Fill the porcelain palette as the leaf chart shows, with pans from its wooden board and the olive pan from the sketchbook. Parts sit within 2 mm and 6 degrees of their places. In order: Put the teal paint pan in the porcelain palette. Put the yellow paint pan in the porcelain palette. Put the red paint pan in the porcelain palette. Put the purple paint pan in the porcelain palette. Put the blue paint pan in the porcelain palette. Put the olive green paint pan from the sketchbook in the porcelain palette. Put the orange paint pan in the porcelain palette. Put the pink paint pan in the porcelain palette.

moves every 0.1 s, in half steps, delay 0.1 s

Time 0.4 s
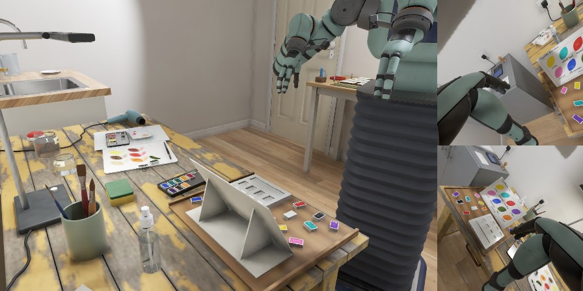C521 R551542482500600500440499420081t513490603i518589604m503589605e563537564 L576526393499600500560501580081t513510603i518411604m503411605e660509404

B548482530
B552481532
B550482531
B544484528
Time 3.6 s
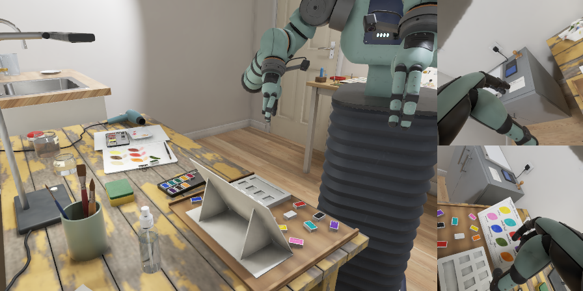C521 R531555433500600501466501406033t513507594i513569593m505537562e529543521 L563528359500600500548500588081t513510603i518411604m503411605e645509384

R540574435498470499500i501495498m500500499
R540574438497470501500t500500499i501497499m501500500e526522462
R538574437497470501500t500503499i500498499m500500501e524520458
R540576438498470499500t501507498i501493498m500500499
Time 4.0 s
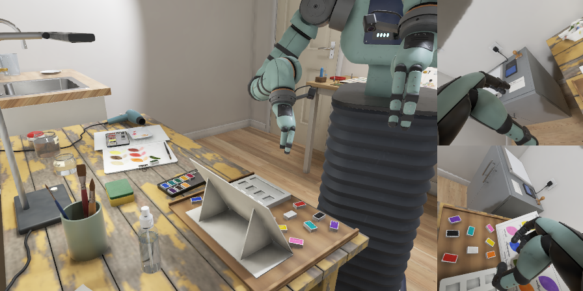C521 R538572419500600501489501401025t513513591i514563591m505537562e534548513 L563528359500600500548500588081t513510603i518411604m503411605e645509384

R540576438498468499500t500500499i500499500m499500500
R536576440497470501500t500500499i500499500
R533578445497470501500t500504499i501495499m500500499
R530574453497470501500t500501500i500501500m501500500
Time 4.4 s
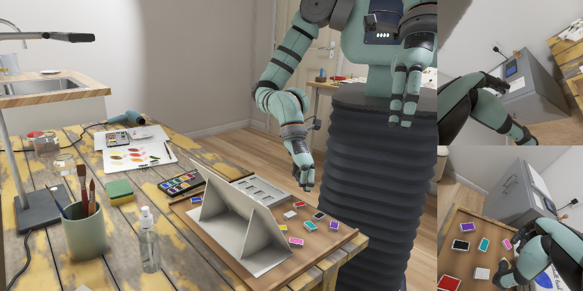C521 R546590405500600501512501401021t513515590i514561591m505537562e537550502 L563528359500600500548500588081t513510603i518411604m503411605e645509384

R521562466497470501500t500499501
R512548479498472499500t500498501i499504501m500500501
R507530490498480499500
R504516498498486499500
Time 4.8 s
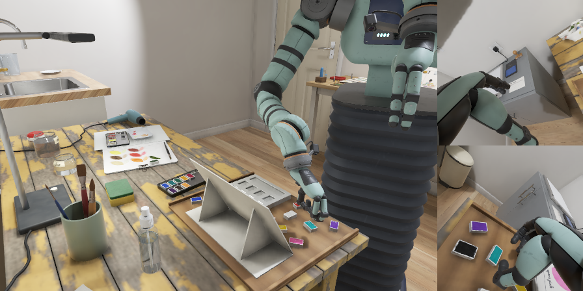C521 R550604398500600500534500406020t513516591i514562591m505537562e537549491 L563528359500600500548500588081t513510603i518411604m503411605e645509384

hold
hold
R502498501
hold
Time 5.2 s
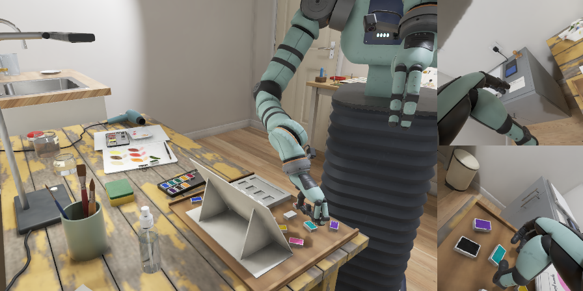C521 R550605398501600500537500407020t513516591i514562591m505537562e536548490 L563528359500600500548500588081t513510603i518411604m503411605e645509384

R503502502
R506512502501500503500
R508520503
R506520502
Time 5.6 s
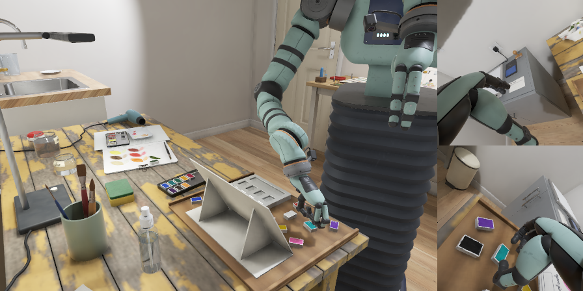C521 R550607398500600500537500407020t513516591i514562591m505537562e537549490 L563528359500600500548500588081t513510603i518411604m503411605e645509384

R502518501
R502512501
R502506501
hold
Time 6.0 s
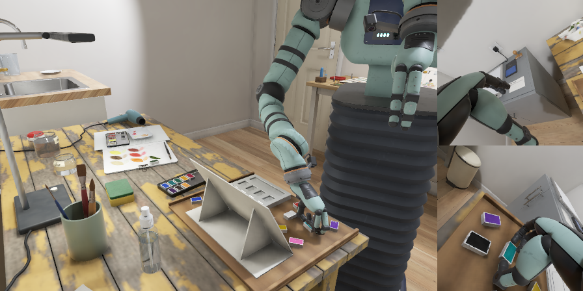C521 R551611398499600500537500407020t513516591i514562591m505537562e539549490 L563528359500600500548500588081t513510603i518411604m503411605e645509384

R502498501
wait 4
R503494502
hold
hold
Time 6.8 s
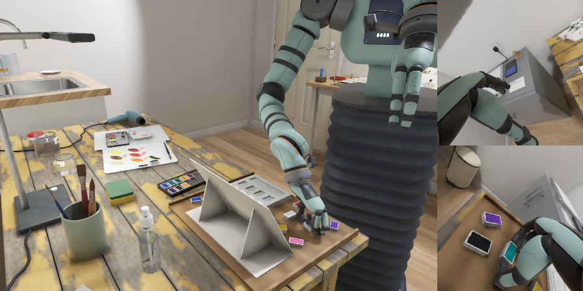C521 R551611398499600500537500407020t513516591i514562591m505537562e539549490 L563528359500600500548500588081t513510603i518411604m503411605e645509384

hold
R502498501
R502500501
R502500501
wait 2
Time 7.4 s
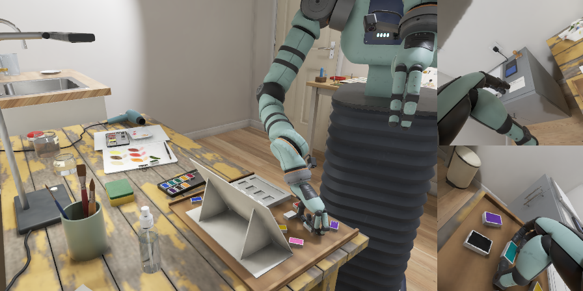C521 R551611398499600500537500407020t513516591i514562591m505537562e539549490 L563528359500600500548500588081t513510603i518411604m503411605e645509384

R500494500
R500492500
hold
hold
hold
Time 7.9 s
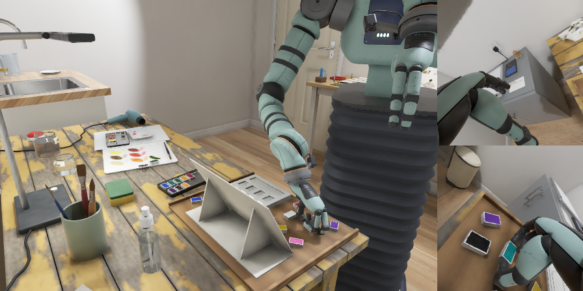C521 R551611398499600500537500407020t513516591i514562591m505537562e539549490 L563528359500600500548500588081t513510603i518411604m503411605e645509384

R502496501t501505500i501495500
hold
Ri501495500
Rt500499500i500499500
Rt500502499i500497499m500500499
Rt500504498i501495498m500500497
R499494502500502500500t500506498
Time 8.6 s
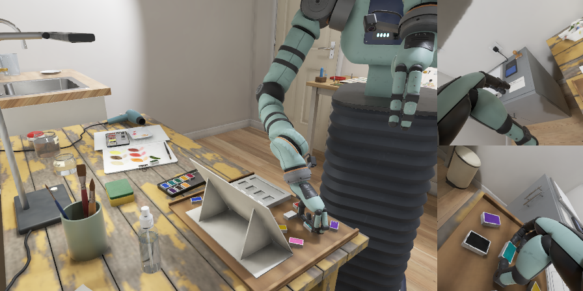C521 R551611398499600500537500407017t514518591i514559592m505537562e539549490 L563528359500600500548500588081t513510603i518411604m503411605e645509384

R497488505500504500500t501507498i501493498m500500497
R490482510499512502500m500500497
R482480516499524504500
R475482522500532507500m500500497
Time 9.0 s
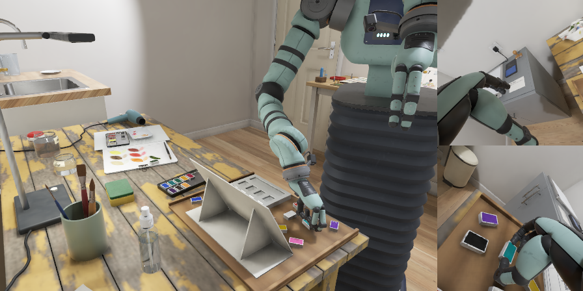C521 R549609399499600500533500406015t514520590i514558592m505537558e538550492 L563528359500600500548500588081t513510603i518411604m503411605e645509384

R470482526498536506500t500506498
R468484529498536506500
R468486529500536507500m500500498
R466488528500536507500
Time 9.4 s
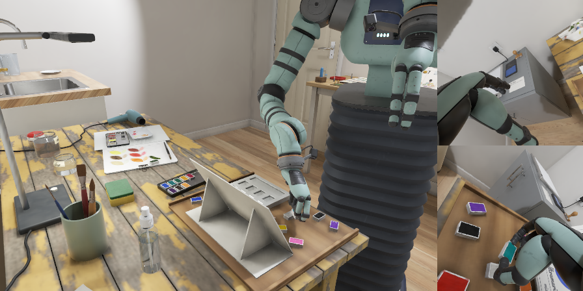C521 R542605405495600500507500400015t514520591i514558592m505537556e542552500 L563528359500600500548500588081t513510603i518411604m503411605e645509384

R466490528500534507500
R465490530500536507500m500501498
R465490530500536507500
R465492530500536507500
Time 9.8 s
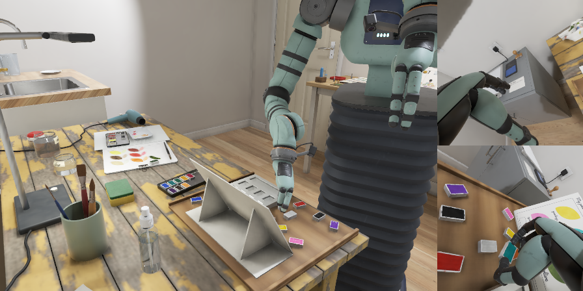C521 R534603411491600502480500402015t514520590i514558592m505537554e548555506 L563528359500600500548500588081t513510603i518411604m503411605e645509384

R465494530500536507500
R465494530500536507500
R465496530500536507500
R466496528499536509500
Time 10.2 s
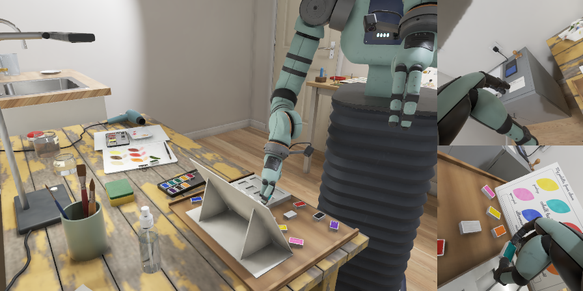C521 R526602418487599505454498411015t514520590i514558592m505538553e555558509 L563528359500600500548500588081t513510603i518411604m503411605e645509384

R469498527500534507500
R470502526500536507500e513502495
R473504522500536507500e500500493
R479506517500530507500e500500490
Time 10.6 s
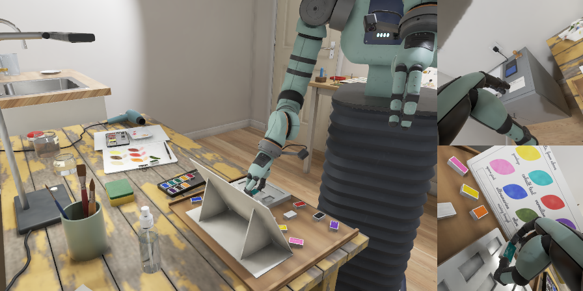C521 R518603424484598508431495427015t514520590i514558592m505538553e560559509 L563528359500600500548500588081t513510603i518411604m503411605e645509384

R488508511501524506500e501500488
R497504505501514503500e500500490
hold
hold
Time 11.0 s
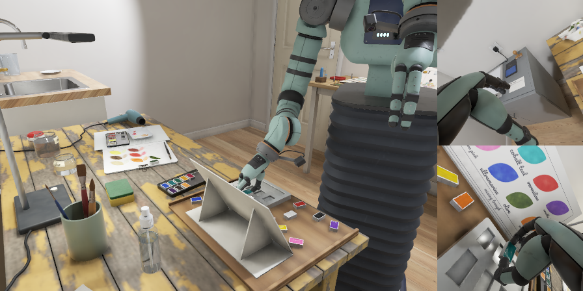C521 R515605427483598511420493441015t514520590i514558592m505538553e560559508 L563528359500600500548500588081t513510603i518411604m503411605e645509384

hold
R502502501501502503500
R500508500
R502508501499500502500
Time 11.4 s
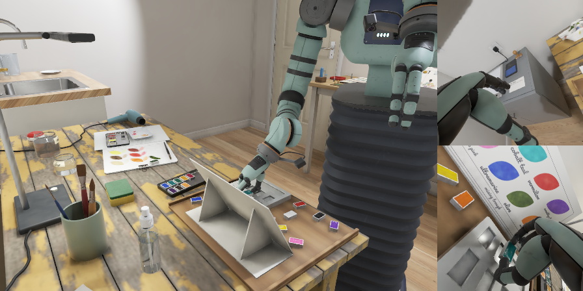C521 R515606426482598512419492442015t514520591i514558592m505538553e560559507 L563528359500600500548500588081t513510603i518411604m503411605e645509384

R502504501
R503502502498500499500
R504500501498500496500
R504498501494500491500
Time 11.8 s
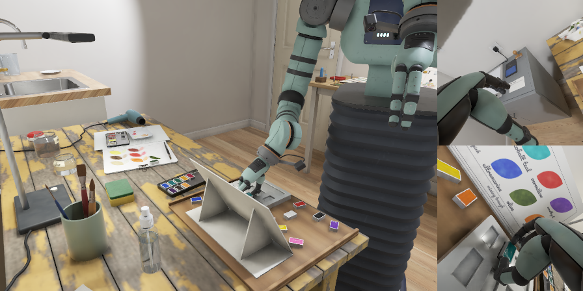C521 R515607427482598511419492442015t514520591i514558592m505538553e560559508 L563528359500600500548500588081t513510603i518411604m503411605e645509384

R502498501491500484500
R499500502487500479500
R498500503486500478500
R499498502490500486500
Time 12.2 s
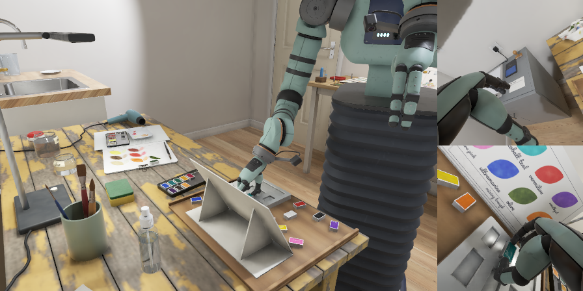C521 R515608426495600503418498442015t514520590i514558592m505538553e559559509 L563528359500600500548500588081t513510603i518411604m503411605e645509384

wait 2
Rt500504499i501495498
Rt500501500i500498500
Rt500499500i500501500
Rt500498500
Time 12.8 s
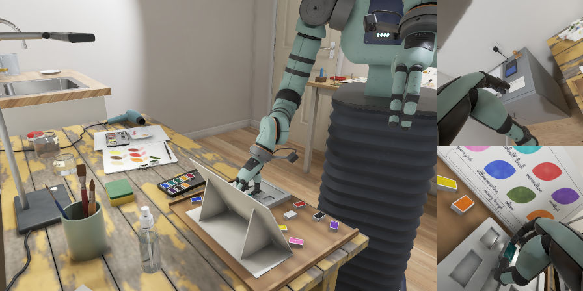C521 R515608426499600500418499442016t514520591i514558592m505538553e558558511 L563528359500600500548500588081t513510603i518411604m503411605e645509384

Rt500498500i500502500
Rt500497500i500502500
Rt499496500i499504500
Rt499498500i499504500
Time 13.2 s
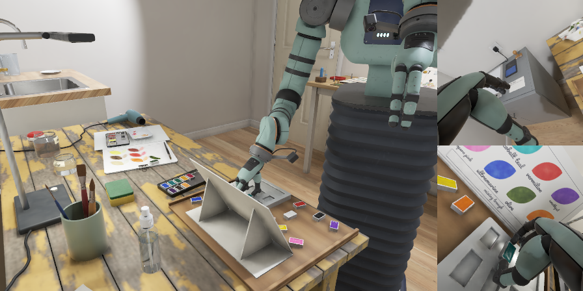C521 R515608426499600500418499442020t514517591i514560592m505538553e558558511 L563528359500600500548500588081t513510603i518411604m503411605e645509384

Rt500499500
Ri500503500
Ri500502500
R505490496500502500500i500501500
R510484490500506500500e503502485
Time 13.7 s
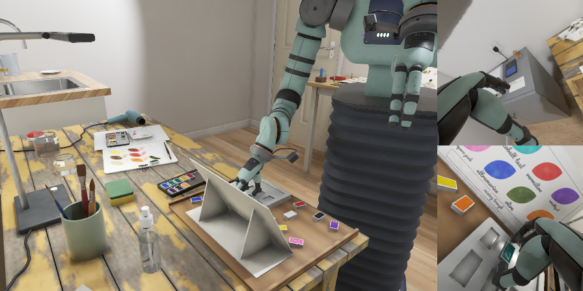C521 R515608426499600500418499442024t514515591i513564592m505538553e558558511 L563528359500600500548500588081t513510603i518411604m503411605e645509384

R519484472500518500500i500499500m500499504e504502466
R529486454500530500500m500500505e508500442
R537488443500536500500i500499500m500500506e510498425
R541490436500536500500i500499500m500500505e511494416
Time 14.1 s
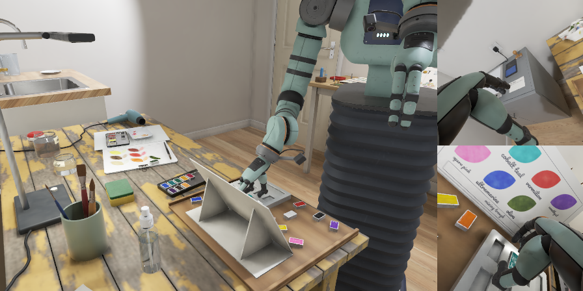C521 R519605420499600500411499454023t514515591i513564592m505537556e559559503 L563528359500600500548500588081t513510603i518411604m503411605e645509384

R542492434500536500500m500500504e512488411
R541492436500536500500m500499503e510480410
R536494444500536500500e513476414
R530498453500536500500e522474421
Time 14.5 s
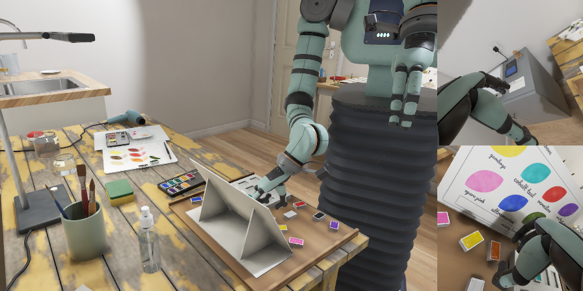C521 R528604404499600501401500483022t514515591i513563592m505537561e563555480 L563528359500600500548500588081t513510603i518411604m503411605e645509384

R521500469500528500500m500500501e519478440
R514500483500518500500e508484464
R506500495498510499500
hold
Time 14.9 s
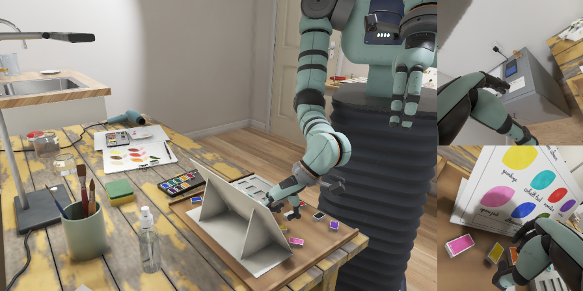C521 R532605397500600501400500502022t514515591i513563592m505536562e565552471 L563528359500600500548500588081t513510603i518411604m503411605e645509384

hold
hold
R501508496e487492491
R501518491499498502500e477488487
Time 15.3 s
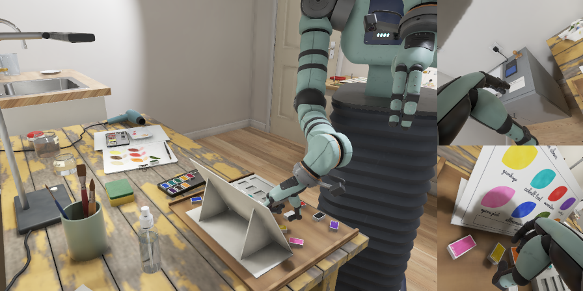C521 R532606397500600500400500503022t514515591i513563592m505536563e564551471 L563528359500600500548500588081t513510603i518411604m503411605e645509384

R501518496e483490489
R499516502e491496492
R502510501
R502504501
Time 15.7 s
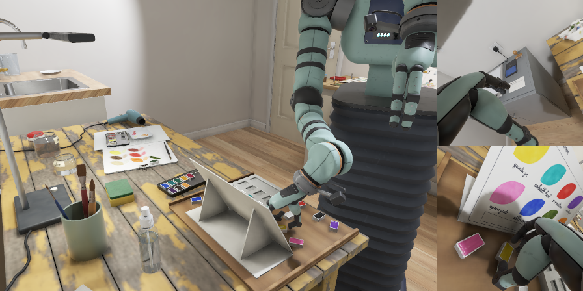C521 R532610396499600500400499502022t514515591i513563592m505536563e562550469 L563528359500600500548500588081t513510603i518411604m503411605e645509384

hold
hold
Rt500503500i500497500
Rt501505500i501495500
Ri501495500
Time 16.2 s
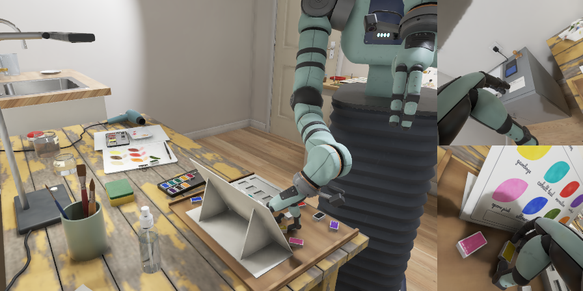C521 R532611396499600500400499502020t514516591i514562592m505536563e562550469 L563528359500600500548500588081t513510603i518411604m503411605e645509384

Rt500504500i500495500
Rt499499499i500499499
Rt499501499i500497499m500500499
Rt500504498i501495498m500500497
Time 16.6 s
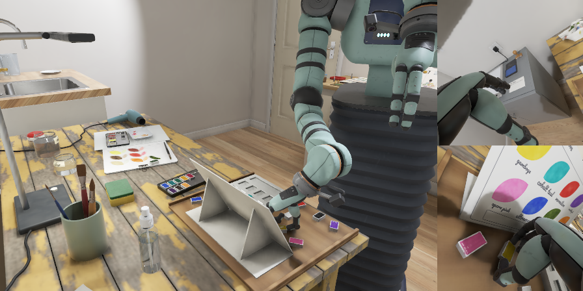C521 R532611396499600500400499502017t514518591i514558591m505536562e562550469 L563528359500600500548500588081t513510603i518411604m503411605e645509384

hold
R501496503t501506499i501493498m500500497
R498490506500498500500t501506499m500500497
R495482511502494501500
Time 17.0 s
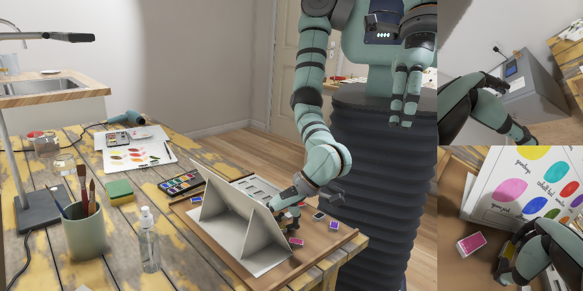C521 R532610396499600500400499502015t514519591i514558591m505536559e562550469 L563528359500600500548500588081t513510603i518411604m503411605e645509384

R489480524505482503500m500500497
R482480536508470506500
R477482547509466508500
R473484554509464508500t500506498m500500498
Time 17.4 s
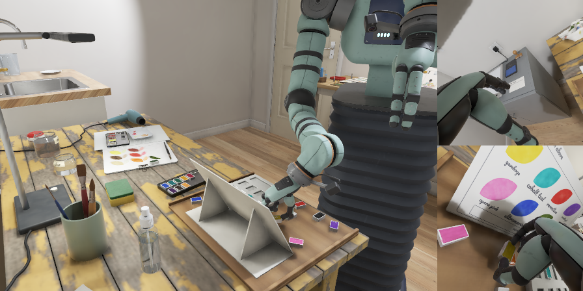C521 R529606402496600504401497485015t514519591i514557592m505537556e559553477 L563528359500600500548500588081t513510603i518411604m503411605e645509384

R473484554509464508500
R474486552510464510500e447500568
R477492547512464508500m500501498
R481496543510466507500
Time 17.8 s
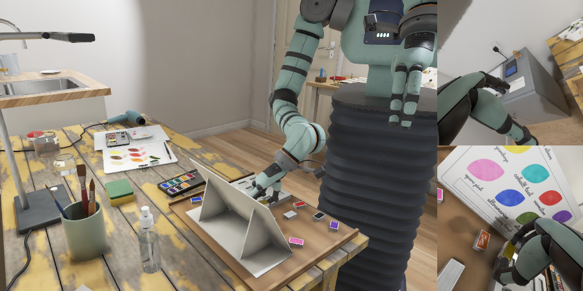C521 R522604414487599509410492458015t514520591i514558592m505537554e550555493 L563528359500600500548500588081t513510603i518411604m503411605e645509384

R487500530507472505500
R493504517505480503500
R498502506503490502500
hold
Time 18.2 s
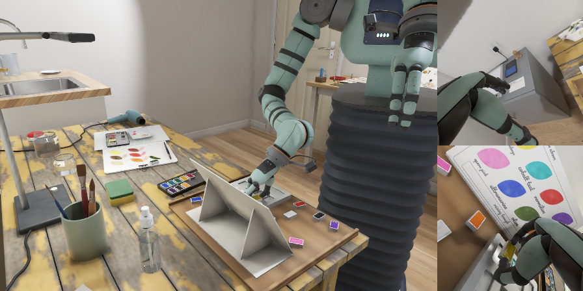C521 R519605420482598511420492441016t514520591i514558592m505538553e542553503 L563528359500600500548500588081t513510603i518411604m503411605e645509384

hold
R503502499
R503508499499502502500
R502508501
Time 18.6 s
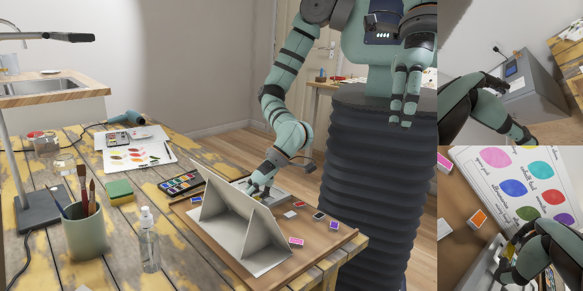C521 R520606419482598511419492441015t514520591i514558592m505538553e542553503 L563528359500600500548500588081t513510603i518411604m503411605e645509384

R503504502
R504500501498500499500
R504498501497500498500
R503498502494500491500
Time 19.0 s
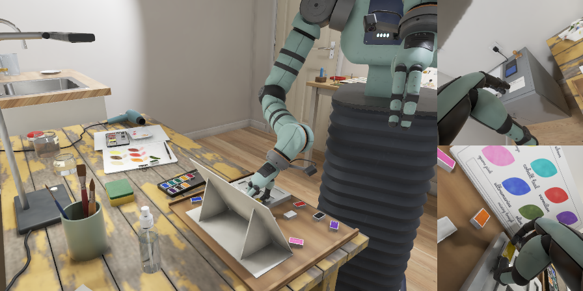C521 R520607419482598510419491442015t514520591i514558592m505538553e542553503 L563528359500600500548500588081t513510603i518411604m503411605e645509384

R502500501491500484500
R501500503487500479500
R498500503486500478500e478488519
R499500502490500486500
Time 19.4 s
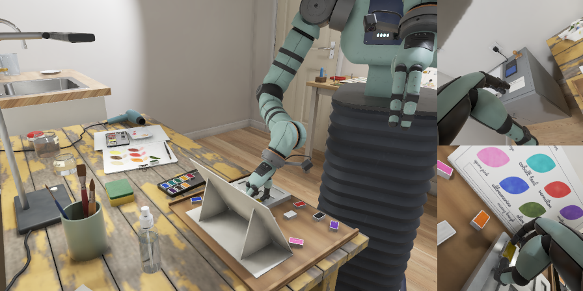C521 R520608419496600501418498442015t514520591i514558592m505538553e539552507 L563528359500600500548500588081t513510603i518411604m503411605e645509384

hold
hold
Rt501504498i501495498
R502498501t500501500i500498500
Rt500499500i500501500
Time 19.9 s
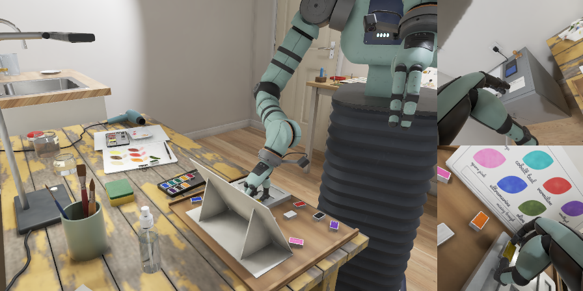C521 R520608419498600499418498443016t514520591i514558592m505538553e539551507 L563528359500600500548500588081t513510603i518411604m503411605e645509384

Rt500498500
Rt500498500i500502500
Rt499497500i499503500
Rt499496500i499504500
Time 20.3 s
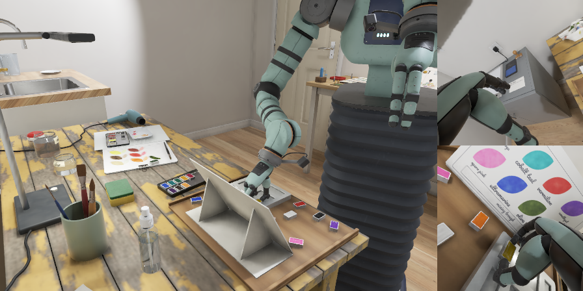C521 R520608419498600499418498442018t514518591i514559592m505538553e539551507 L563528359500600500548500588081t513510603i518411604m503411605e645509384

Rt499496500i499504500
Rt499497500i499504500
Rt500498500
R502496501
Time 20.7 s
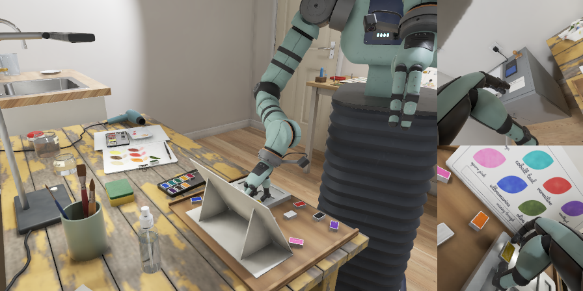C521 R520608419498600499418498443024t513514590i513564591m505538553e539551507 L563528359500600500548500588081t513510603i518411604m503411605e645509384

R506490502t500501500m500499510
R515484503500502500500t500502500i500497500m500499509
R532484503500508500500t500505500i501494499m500500505
R550486505500512500500t500501500i500499500m500500503
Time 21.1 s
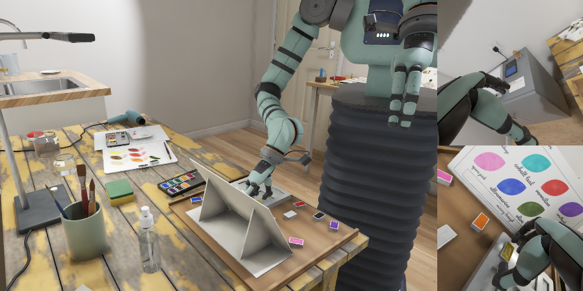C521 R522606420499600499417498444023t513515590i513563591m505536561e539552508 L563528359500600500548500588081t513510603i518411604m503411605e645509384

R560488507500514500500
R565490508500516500500m500500502
R568494507501516498500e555518494
R568494507501514498500e553514493
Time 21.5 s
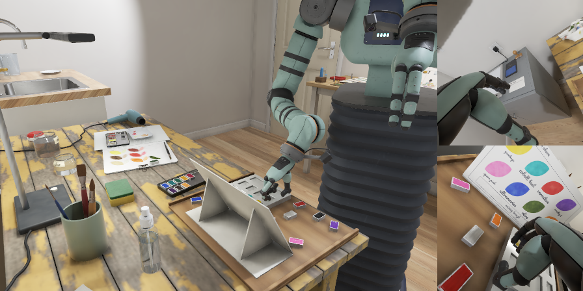C521 R537604421500600499411499455022t513515590i513563591m505536563e553557507 L563528359500600500548500588081t513510603i518411604m503411605e645509384

R560496507500514500500e551512493
R552498506500514500500e537510492
R537502506500512500500e521506490
R522504503500508500500e508502491
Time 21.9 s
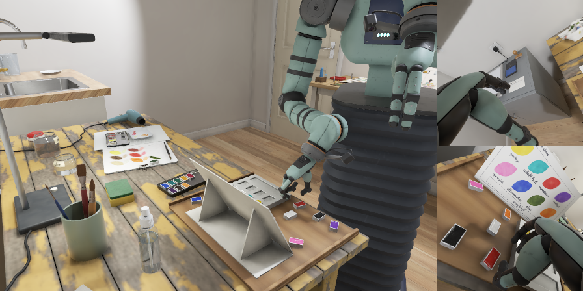C521 R548605422500600499407499464022t513515590i513563591m505536563e562559506 L563528359500600500548500588081t513510603i518411604m503411605e645509384

R509502501
hold
R502498501
hold
R502498501
R502508497
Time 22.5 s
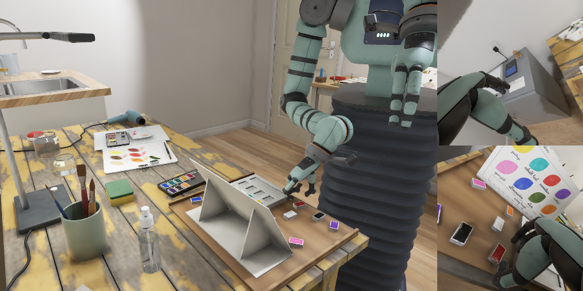C521 R549605422500600500406500465022t513515590i513563591m505536563e562559505 L563528359500600500548500588081t513510603i518411604m503411605e645509384

R503518495
R502520497503498499500
R501516498
R502510501500500500500
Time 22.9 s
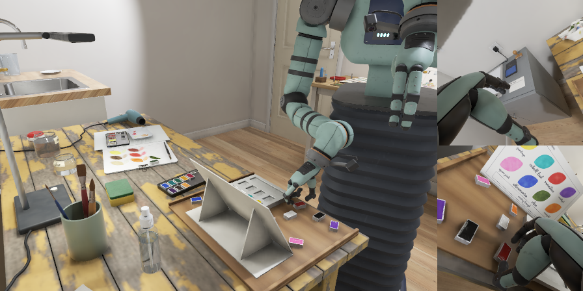C521 R550609421500600501406500465022t513515590i513563591m505536563e562559504 L563528359500600500548500588081t513510603i518411604m503411605e645509384

R502504501
hold
hold
Rt500502500i500497500
Rt501504500i501495500
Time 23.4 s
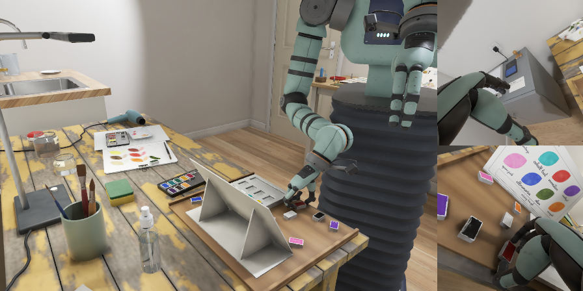C521 R550611421500600501406500465022t513515590i513563591m505536563e562559503 L563528359500600500548500588081t513510603i518411604m503411605e645509384

Rt501505500
Ri501495500
Rt500499500i500499500
Rt500500499i500498499m500500499
